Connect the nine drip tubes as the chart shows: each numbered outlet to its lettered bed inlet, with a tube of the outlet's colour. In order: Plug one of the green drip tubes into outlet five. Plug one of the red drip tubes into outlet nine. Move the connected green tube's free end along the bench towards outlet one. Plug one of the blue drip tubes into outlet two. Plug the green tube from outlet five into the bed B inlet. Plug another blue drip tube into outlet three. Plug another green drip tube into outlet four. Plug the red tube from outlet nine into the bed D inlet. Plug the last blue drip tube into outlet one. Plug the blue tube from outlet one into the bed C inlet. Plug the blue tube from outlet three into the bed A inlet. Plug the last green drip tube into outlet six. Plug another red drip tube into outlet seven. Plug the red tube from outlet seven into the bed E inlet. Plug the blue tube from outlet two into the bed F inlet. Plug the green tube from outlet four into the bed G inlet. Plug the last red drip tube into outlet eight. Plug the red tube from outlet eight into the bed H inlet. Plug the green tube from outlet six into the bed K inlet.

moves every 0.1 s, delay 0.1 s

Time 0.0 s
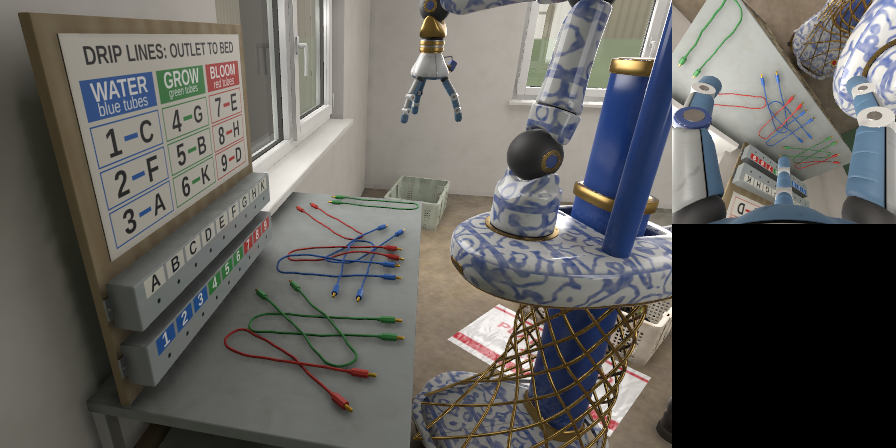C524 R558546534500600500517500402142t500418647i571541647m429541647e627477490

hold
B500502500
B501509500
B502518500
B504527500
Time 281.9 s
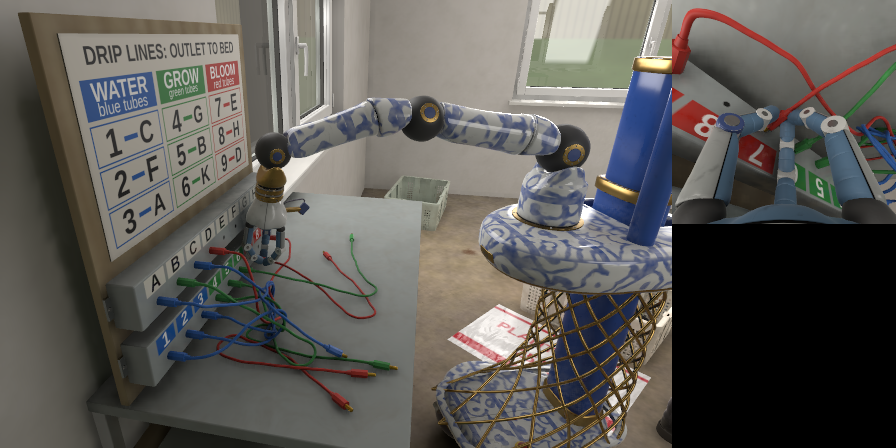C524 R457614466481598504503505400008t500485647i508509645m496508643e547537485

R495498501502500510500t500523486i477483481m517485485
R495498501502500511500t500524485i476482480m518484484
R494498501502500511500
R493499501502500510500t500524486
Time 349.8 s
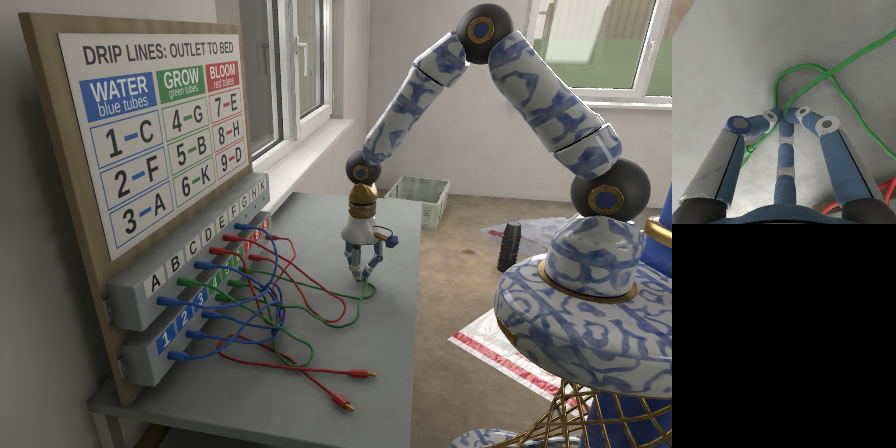C524 R514625466500600500402500481000t500492647i508505647m497505647e563499452

Rt500519489i478487484m520485483
Rt500511492i486491489m512490489
Rt500496498i501500497m495499497
Rt500486499i512506499m483506499
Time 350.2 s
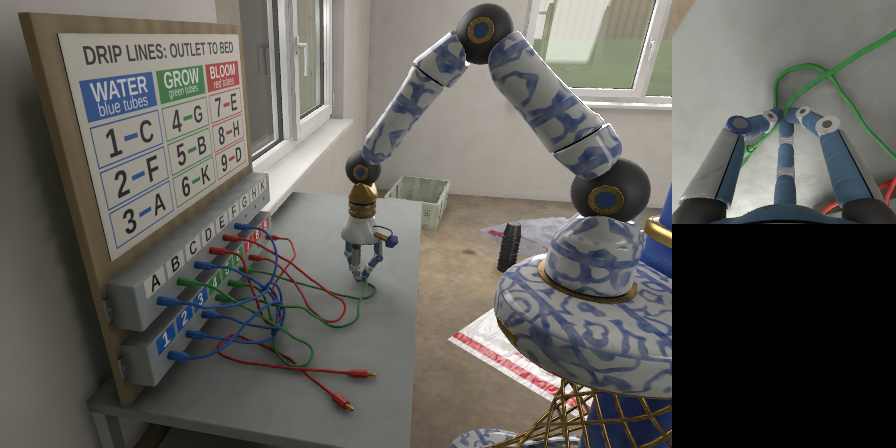C524 R514625466500600500402500481000t500491647i508505647m497505646e563499452

Rt500485500i514508500m481507501
Rt500486500i515508501m482507502
Rt500495500i507504501m492504501
Ri501501501m498501501
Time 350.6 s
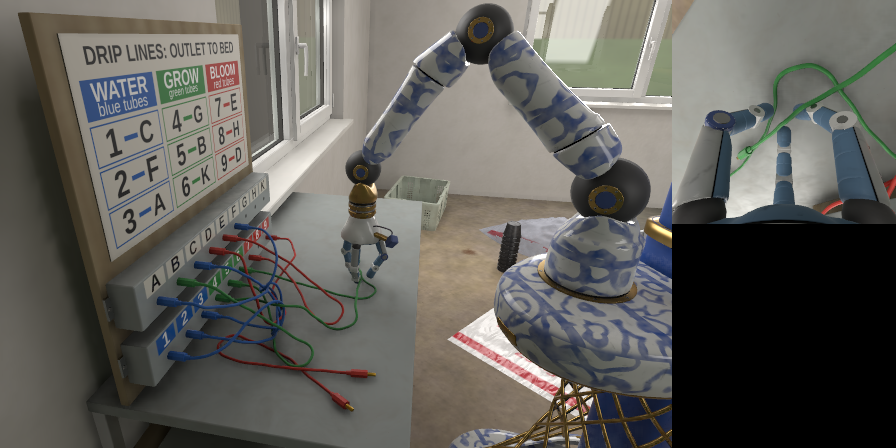C524 R514625466500600500402500481034t500475646i521512646m479512646e563499452

R500499500m501500500
R500495500
R500489500
R500483500
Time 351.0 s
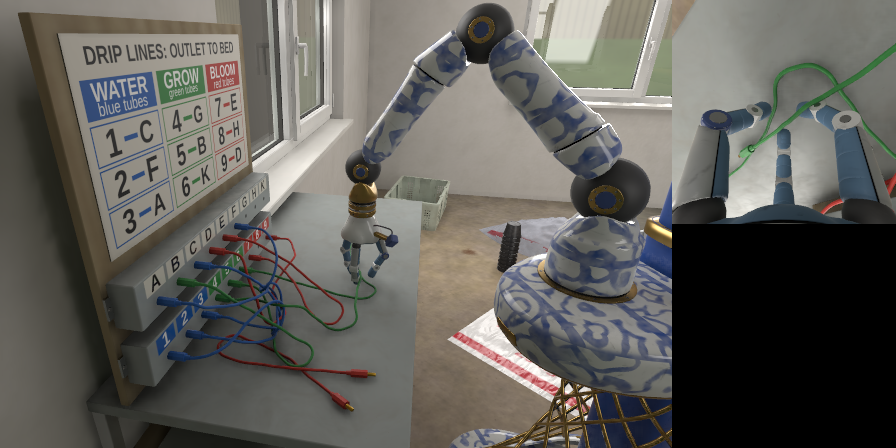C524 R514623466500600500402500481034t500475646i521513647m478512647e564498452

R500478500
R500477500
R500479500
R500487500
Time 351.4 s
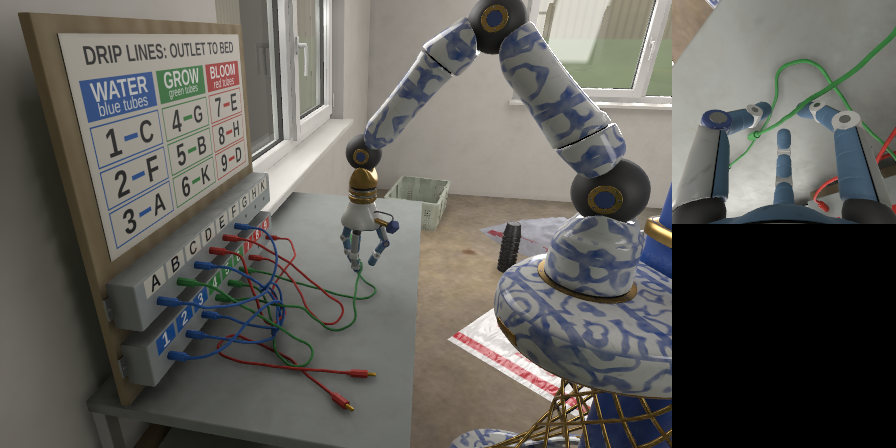C524 R514614466500600500402500481034t500475646i521513647m479512646e569493449

hold
hold
hold
hold
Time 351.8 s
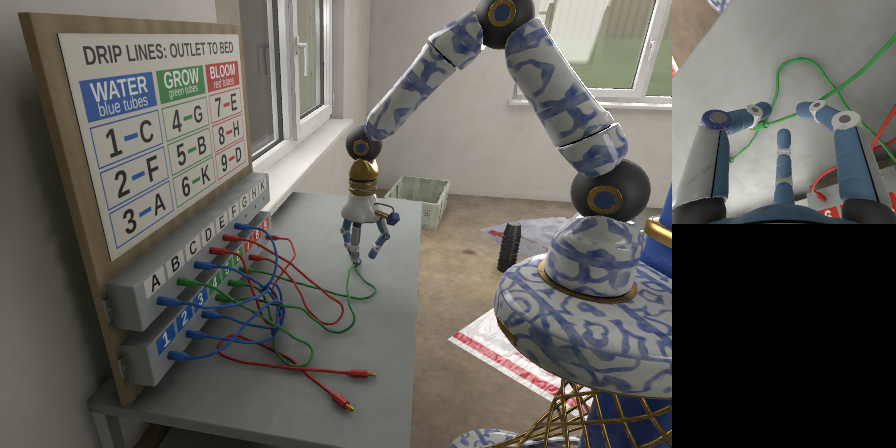C524 R514612466500600500402500481034t500475646i521513647m479512646e570493449

hold
R500501507499504500500t500502501i498498500m502499500
R499501516498508501500t500502500i496497499m503498499
R498502524496514501500t500507497i489493495m510494496
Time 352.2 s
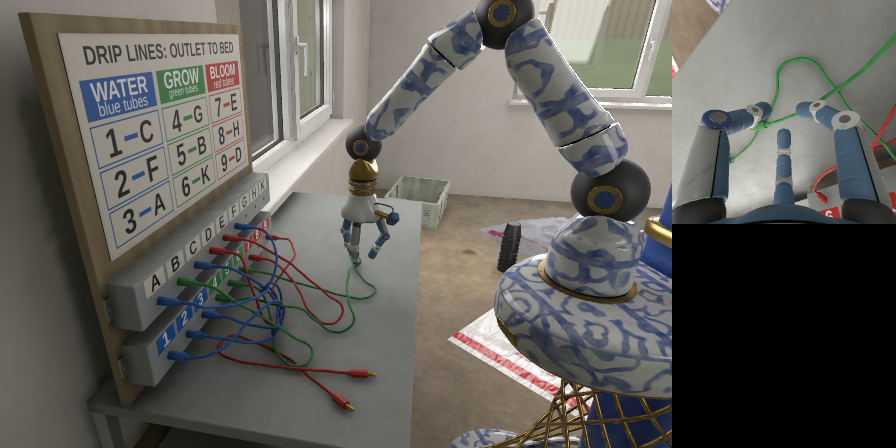C524 R514612468500600499401500485032t500476647i520512647m479512646e570493451

R498503527494519501500t500502499i497499499m502499499
R497506528493521501500t500507498i492496497m508496497
R498508528494520501500t500498502i505503502m496502502
R499508523495515500500i505503502
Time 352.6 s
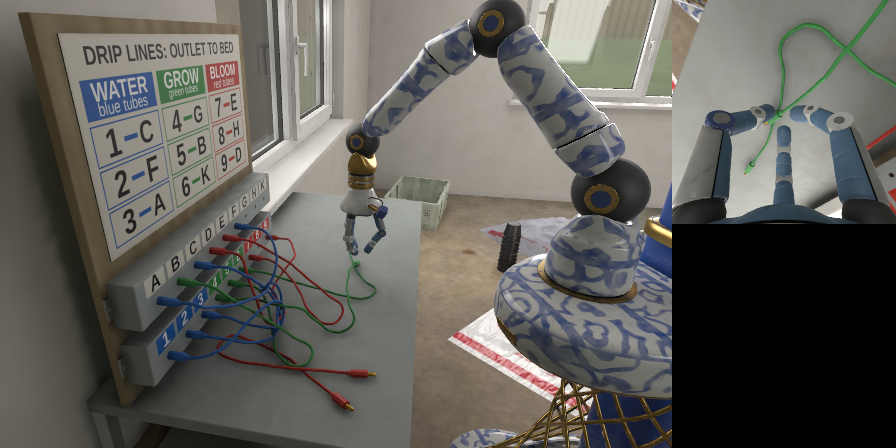C524 R513614479497600491401498512017t500482645i513508644m486508644e569499459

R499506516497509500500
R499503509499504501500
hold
R500499500500500500500
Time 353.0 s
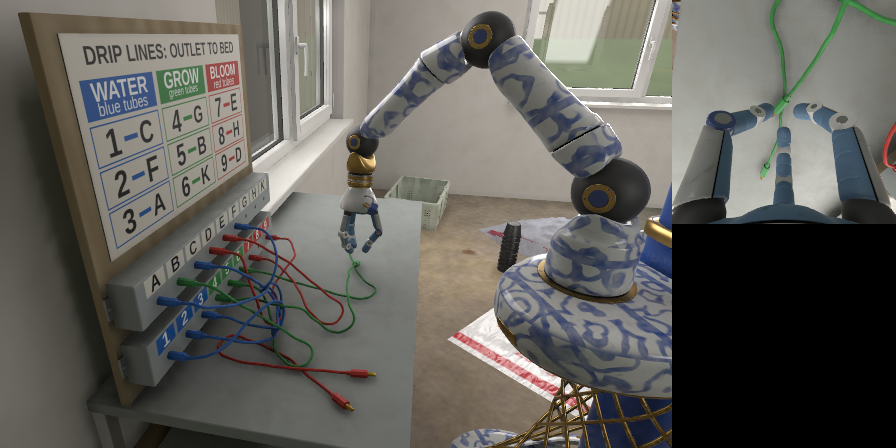C524 R512616485495599487403499524027t500478647i518511646m481511646e569501463

hold
hold
R499507499i501500500
R498514499501500500500
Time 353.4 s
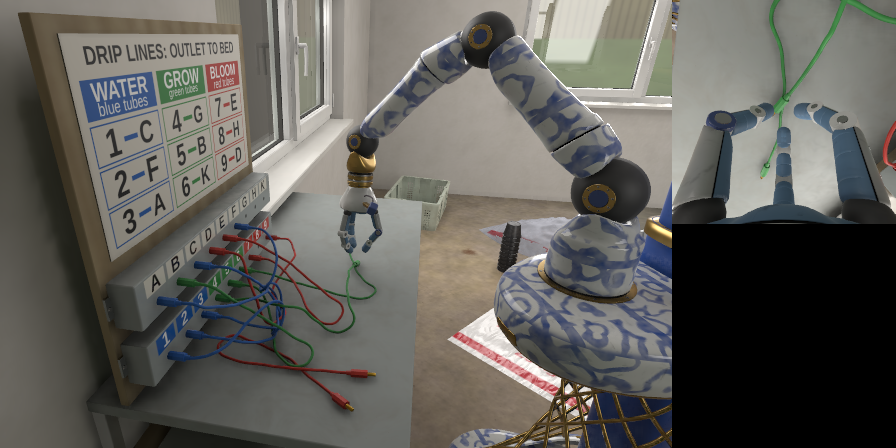C524 R512616485496599487403499524027t500478647i519511646m481511646e568502463

R497518499
R497518498501501500500
R498517498
R499513499501500499500
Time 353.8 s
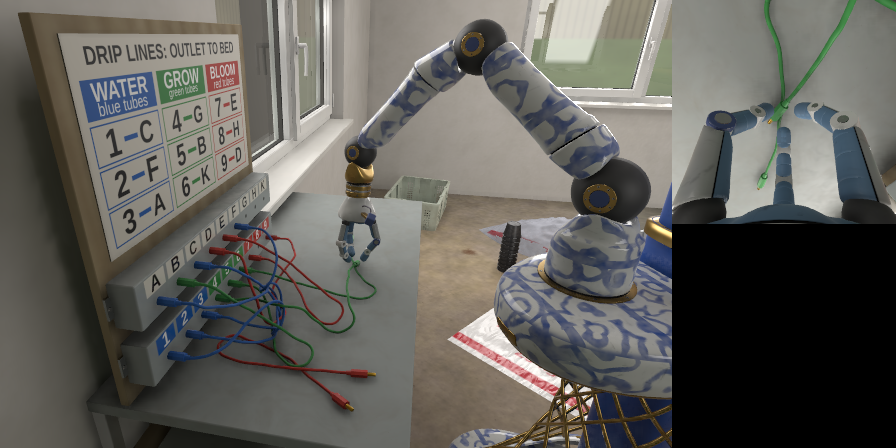C524 R511624484496599488403499525028t500478647i519511646m481511646e565506464

R500507500
hold
hold
Rm499501501
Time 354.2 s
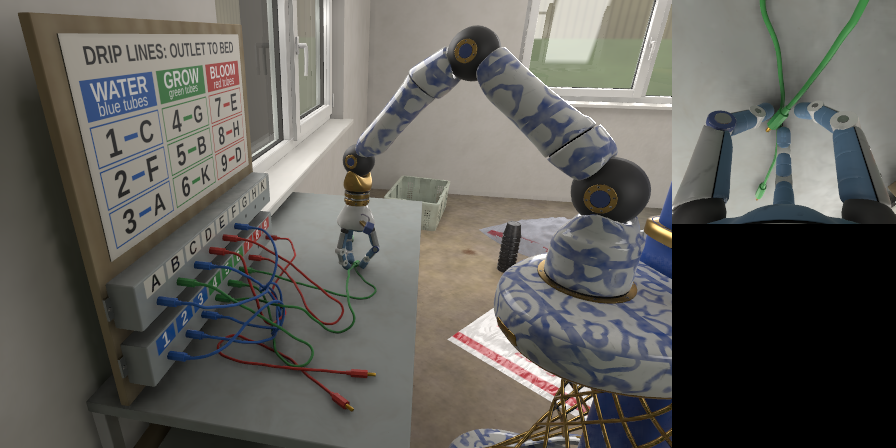C524 R511627484497599489403499525028t500478647i519511646m481511646e564507464

R500500500500500501500
R500501500497500502500
R501501501494500502500
R501501501494500501500
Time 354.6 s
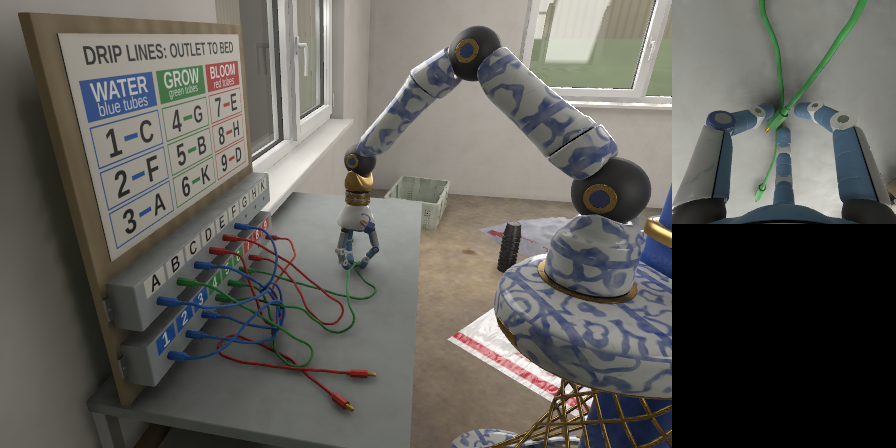C524 R511627484495599485403498525028t500478647i519511646m481511646e565508467

hold
hold
Rt500503500i498499500m502499500
Rt500505500i496498500m504498500
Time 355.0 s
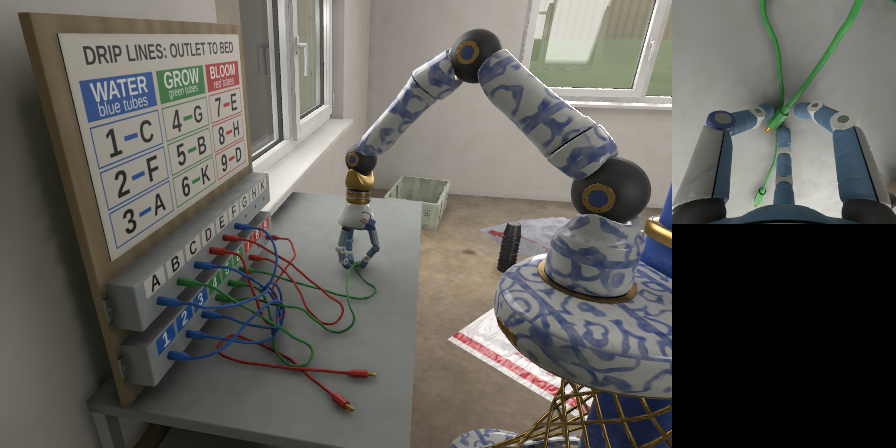C524 R511627484494598483403499524028t500479647i519511646m481511646e566508468

Rt500505500
Rt500505500i496498500m504498500
Rt500505500i496498500m503498500
Rt500500499i500499500m503497500
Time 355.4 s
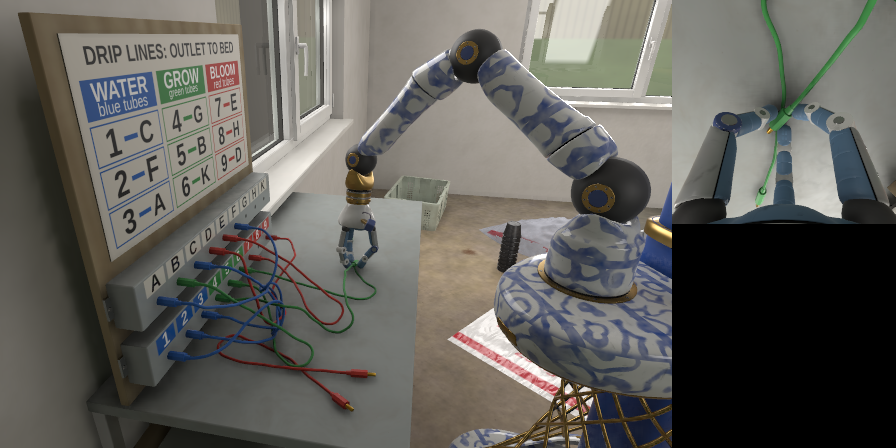C524 R511627484494598483403499524019t500484647i516510647m485509646e566508468

Rt500499499m504497500
Ri501500499
Rt500504499i495497498m503497498
Rt500513495i484491492m512492492
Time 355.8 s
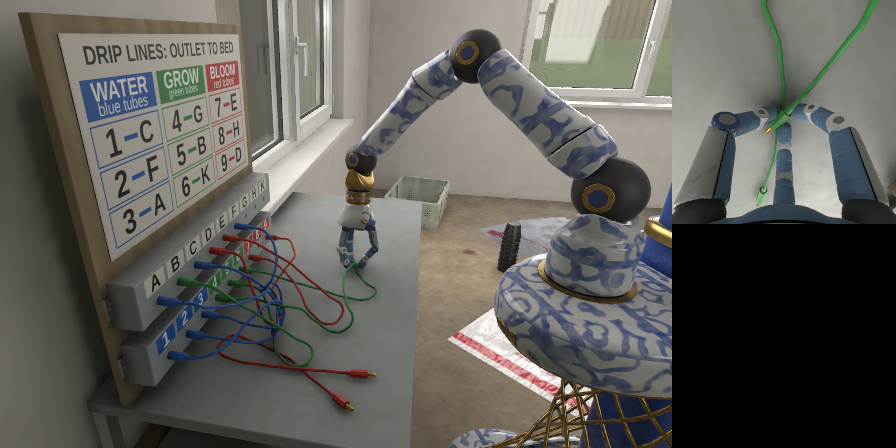C524 R511627484494598483403499524018t500482647i516509646m488508646e566508468

Rt500520490i476486485m521487485
Rt500522488i475485483m523486483
hold
Rm516487487
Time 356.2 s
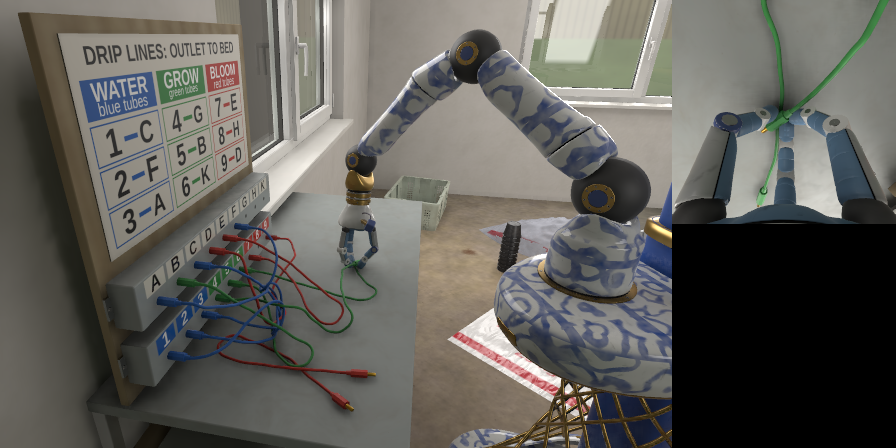C524 R511627484494598482403499524008t500484647i509508644m497506642e566509468

R500499500m514487488
R500496501
R501492501
R501488501
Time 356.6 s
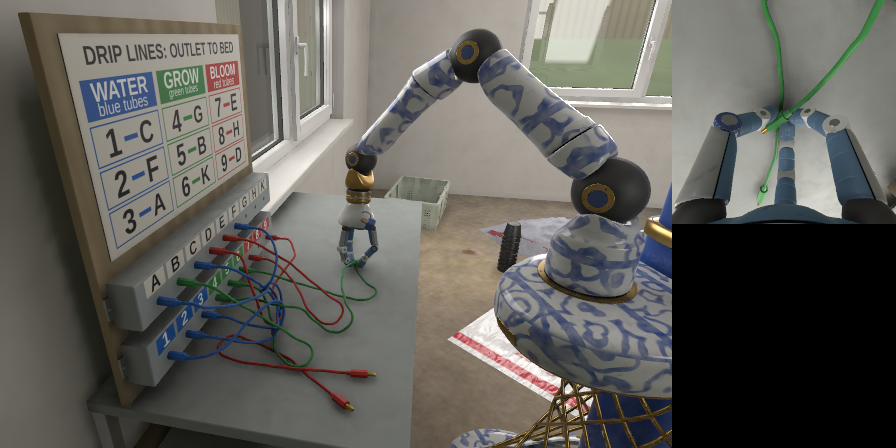C524 R511626484494598482403499524008t500484647i509508644m497506641e566508468

R501487501
R500489502
R500492501
hold
